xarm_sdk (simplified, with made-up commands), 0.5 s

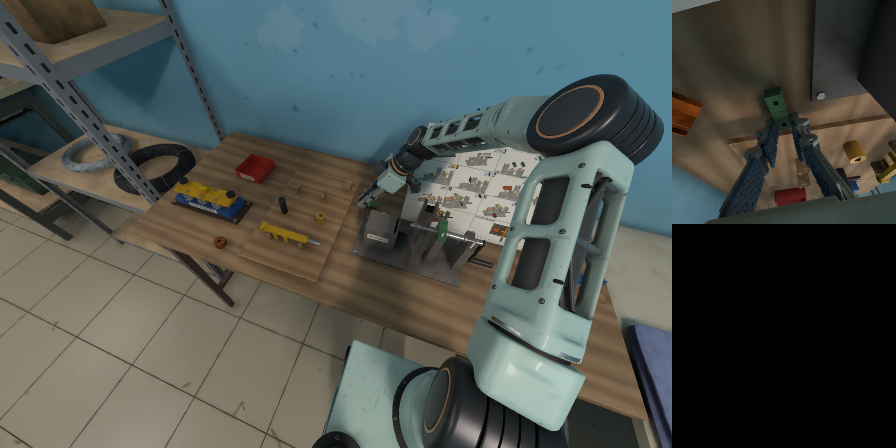R 556 265 20, -5 47 -88, -99 -12 -1, 19. Base. Camera -10 160 641, 56 21 -80, 34 -94 0
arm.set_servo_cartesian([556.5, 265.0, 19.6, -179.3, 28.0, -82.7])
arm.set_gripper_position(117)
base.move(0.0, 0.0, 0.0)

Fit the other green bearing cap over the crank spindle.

arm.set_servo_cartesian([545.6, 238.9, 108.7, -178.1, 24.6, -70.0])
arm.set_gripper_position(3)
base.move(-0.1, -0.1, 0.0)
